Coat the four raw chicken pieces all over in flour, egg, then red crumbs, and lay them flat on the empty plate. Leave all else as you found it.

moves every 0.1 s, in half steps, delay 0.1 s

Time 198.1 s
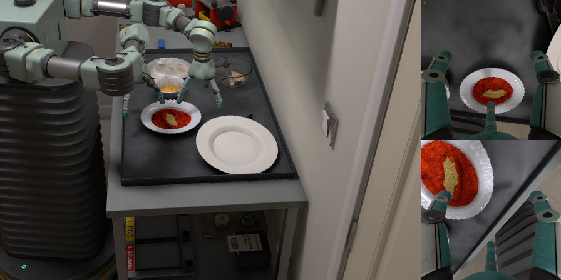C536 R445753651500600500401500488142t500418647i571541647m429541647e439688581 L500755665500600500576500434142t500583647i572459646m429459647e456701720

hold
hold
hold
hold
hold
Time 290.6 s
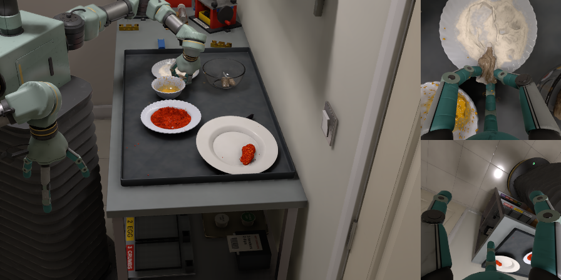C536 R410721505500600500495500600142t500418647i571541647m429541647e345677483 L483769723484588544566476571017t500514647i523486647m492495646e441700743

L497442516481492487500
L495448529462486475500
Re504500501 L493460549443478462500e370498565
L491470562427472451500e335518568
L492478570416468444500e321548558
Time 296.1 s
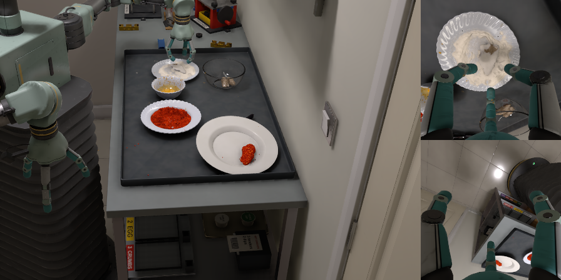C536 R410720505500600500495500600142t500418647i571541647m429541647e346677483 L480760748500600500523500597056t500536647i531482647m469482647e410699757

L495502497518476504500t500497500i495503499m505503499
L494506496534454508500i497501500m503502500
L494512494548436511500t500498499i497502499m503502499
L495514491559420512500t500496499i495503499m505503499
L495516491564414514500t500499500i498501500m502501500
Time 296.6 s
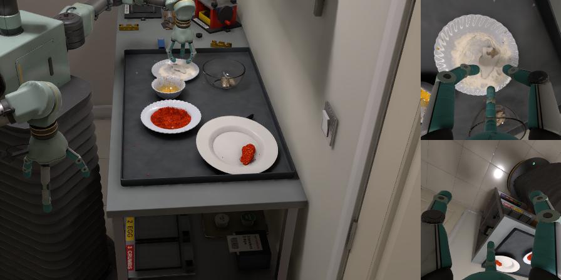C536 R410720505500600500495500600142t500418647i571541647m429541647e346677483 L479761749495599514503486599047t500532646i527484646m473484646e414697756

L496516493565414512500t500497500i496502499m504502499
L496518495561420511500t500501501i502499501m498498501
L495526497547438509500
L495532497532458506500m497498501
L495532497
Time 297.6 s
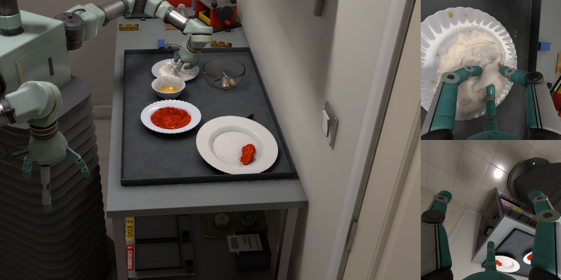C536 R410720505500600500495500600142t500418647i571541647m429541647e345677483 L478770748464581547450441564036t500526647i523487647m478487647e437699746

L499502498t500495500i495503500m505503500
L498502501t500495500i495502500m505503500
Lt500495500i494502500m506502500
Lt500495500i494502500m507502500
Lt500495500i494502499m507502499
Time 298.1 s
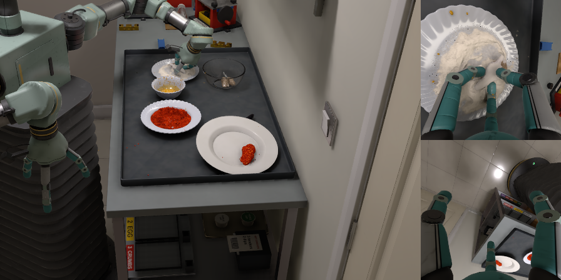C536 R410721505500600500495500600142t500418647i571541647m429541647e345677483 L478771748464581547450441564023t500519647i518491647m482492647e437699746

Lt500495500i493502499m508502499
Lt500495500i492502499m508503499
Lt500494500m504500499
Lt500494499i497500498
Lt500493499i497499498
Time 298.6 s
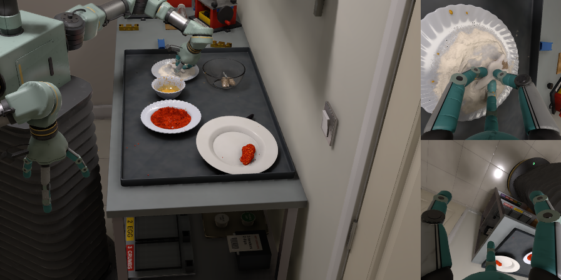C536 R410721505500600500495500600142t500418647i571541647m429541647e345677483 L478771748464581547450441564014t500512648i515493648m485494649e437699746

Lt500493499m504500498
Lt500498499i495501499m506501498
Lt500494497i490504497m511504496
Li490504496
Lm510504496
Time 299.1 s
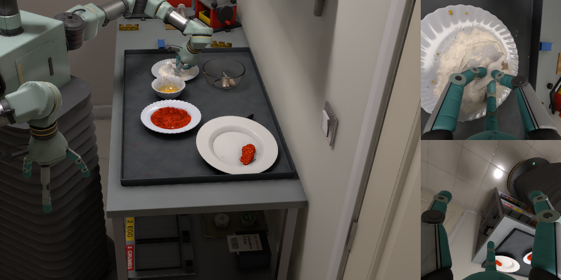C536 R410721505500600500495500600142t500418647i571541647m429541647e345677483 L478771748464581547450441564012t500509648i516493648m485493648e437699746

L501498502
L506498504
L506496506
hold
L495492497
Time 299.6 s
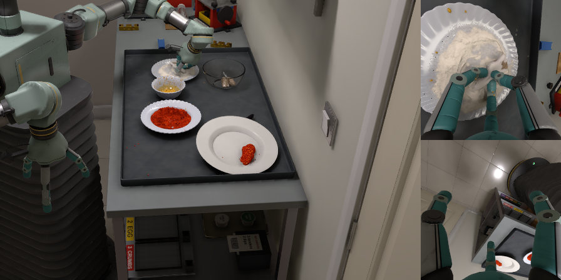C536 R410721505500600500495500600142t500418647i571541647m429541647e345677483 L478771749464581547450441564009t500508647i515494647m487494648e438699746

L485486488
L480468485497500497500
L484446484491500492500
L491432486474500479500
Re504500501 L501434485451500462500e409492543
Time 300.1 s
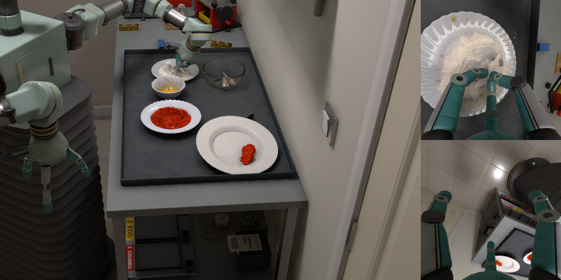C536 R411721505500600500495500600142t500418647i571541647m429541647e345677483 L477767747465582545450443565005t500505646i513494647m489496647e435698747

Re504500501 L507450483428500444500e378512551
L509470478414500434500e360540549
L511486475408500427500e355572538
L512494473406500426500e355604521
L514498472405498424500e374630502
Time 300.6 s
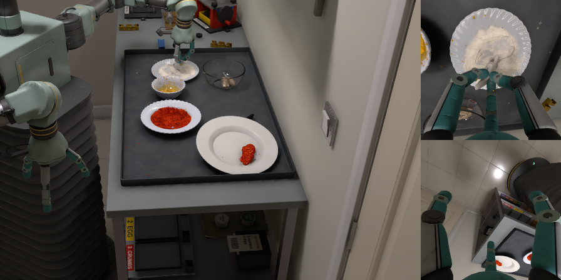C536 R410720505500600500495500600142t500418647i571541647m429541647e345677483 L479759743497600503439496579003t500505646i512494646m490495646e412701757

L514500472406498426500e392648481
L510508480419500434500e420642470
L503516491439500449500
L491526505461500467500
L481536519
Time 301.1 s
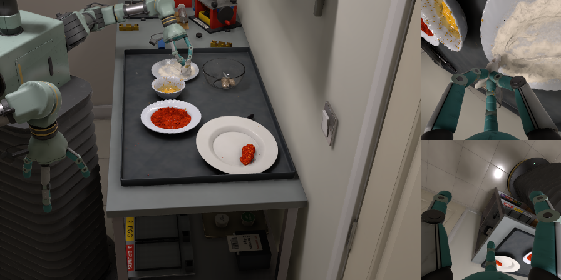C536 R410721505500600500495500600142t500418647i571541647m429541647e346677483 L483759737540575448454566559003t500505646i512494646m490495646e391727754

L474542530497500499500
L470542535511500509500
L470538535517500513500
L471528533517500513500
L472518530512500511500
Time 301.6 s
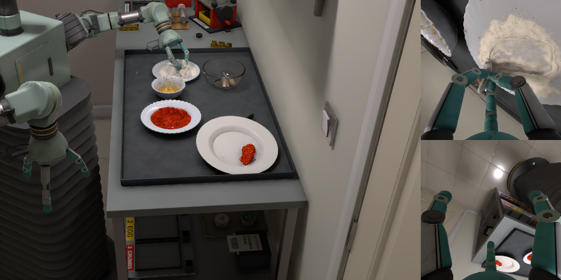C536 R410720505500600500495500600142t500418647i571541647m429541647e346677483 L479767742543572445456570557003t500505646i512494646m491495646e387731753

L472510530
L479498524509500508500
L487484513516500511500t500498499e505474509
L501460496530500521500t500498501i499500501m503501500e525446517
L505460490529500522500t500497501i498501501m504502500
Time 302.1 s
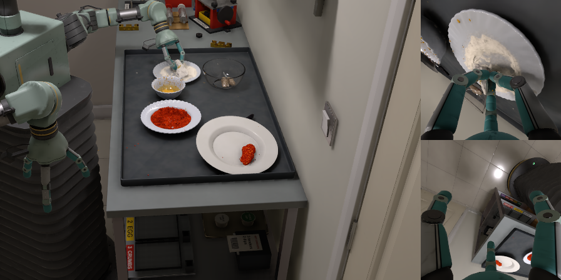C536 R410720505500600500495500600142t500418647i571541647m429541647e346677483 L474769747538579451451562562001t500505646i510495645m491495646e385726755

L505470490t500496501i497501501
L501488496509500508500t500496499i495503500m506503499
Lt500496499i494503500m507504499
Li493504499m508504499
Li492505498m509505497
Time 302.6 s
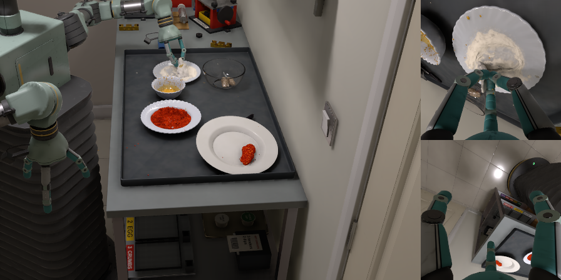C536 R410721505500600500495500600142t500418647i571541647m429541647e346677483 L475765746530588462446548569000t500504648i509495648m491495649e388719757

Lt500494497i494504497m507504496
Lt500491495i490506494m511506493
hold
hold
hold
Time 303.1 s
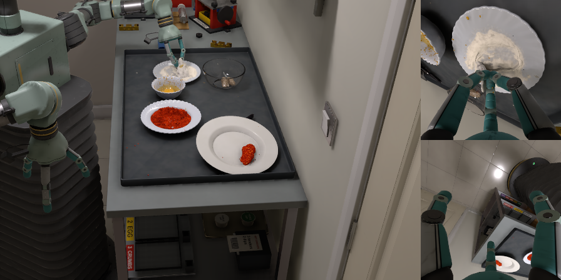C536 R410721505500600500495500600142t500418647i571541647m429541647e346677483 L475765747529588462446548569000t500504648i507495649m493495649e389719757

hold
hold
hold
hold
hold
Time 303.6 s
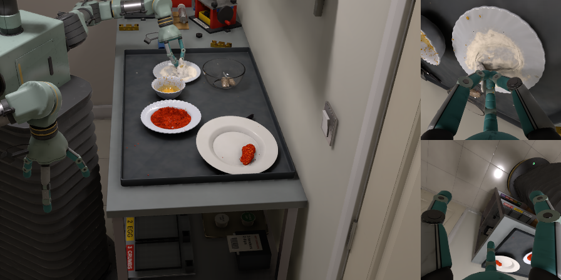C536 R410721505500600500495500600142t500418647i571541647m429541647e346677483 L475765747529588462446548569000t500504648i507495649m493495649e389719757

hold
hold
hold
hold
hold
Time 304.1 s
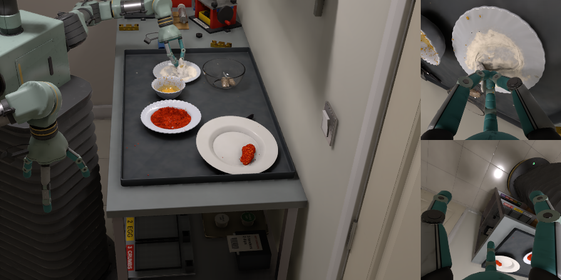C536 R410721505500600500495500600142t500418647i571541647m429541647e346677483 L475765747529588462446548569000t500504648i507495649m493495649e389719757

hold
hold
hold
hold
hold
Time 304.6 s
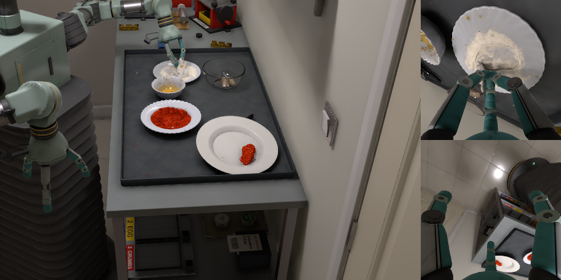C536 R410721505500600500495500600142t500418647i571541647m429541647e346677483 L475765747529588462446548569000t500504648i507495649m493495649e389719757

hold
hold
hold
hold
hold
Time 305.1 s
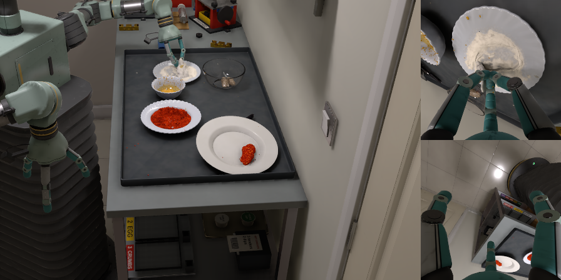C536 R410721505500600500495500600142t500418647i571541647m429541647e346677483 L475765747529588462446548569000t500504648i507495649m493495649e389719757

hold
hold
hold
hold
hold
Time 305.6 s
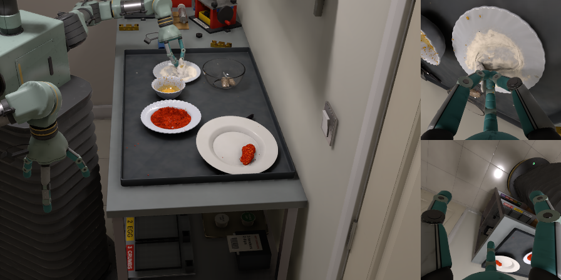C536 R410721505500600500495500600142t500418647i571541647m429541647e346677483 L475765747529588462446548569000t500504648i507495649m493495649e389719757

hold
hold
hold
hold
hold
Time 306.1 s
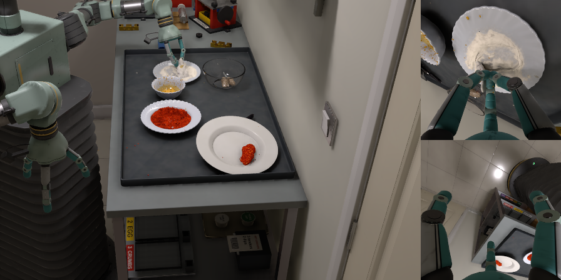C536 R410721505500600500495500600142t500418647i571541647m429541647e346677483 L475765747529588462446548569000t500504648i507495649m493495649e389719757

hold
hold
hold
hold
L492498496509500508500t500492496m510506495
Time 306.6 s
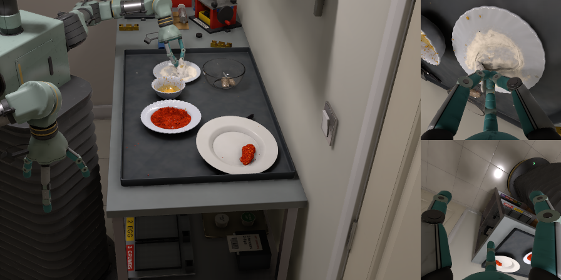C536 R410721505500600500495500600142t500418647i571541647m429541647e346677483 L475765747529588462446548569000t500504648i507495649m493495649e389719757

L485502492520500516500m510507494
L475506487540500531500
L466512482554500541500
L466516482556500542500e556432509
L472518484548500537500
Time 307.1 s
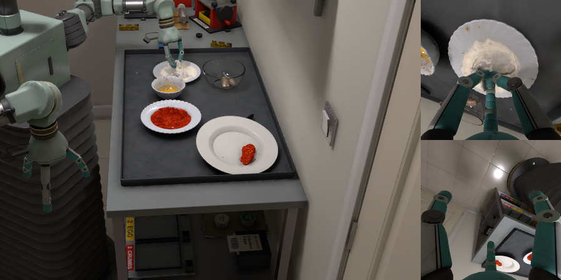C536 R410720506500600500495500600142t500418647i571541647m429541647e346677483 L472767746517596478441528576000t500504648i507495649m493496649e391712758

L480522490531500523500
L488524496517500513500
L493520498
L496512501
L491506503
